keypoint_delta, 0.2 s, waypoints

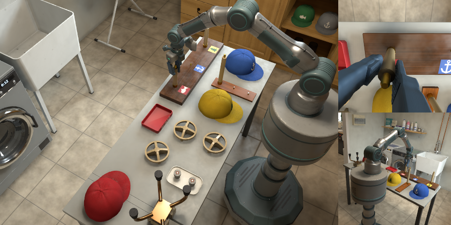R 37 1265 1260, 1 100 -1, 72 0 69, 24. Base. Camera 1422, 0 80 61, 100 0 0

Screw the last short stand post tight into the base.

R503499494512501527487501477 B500500500
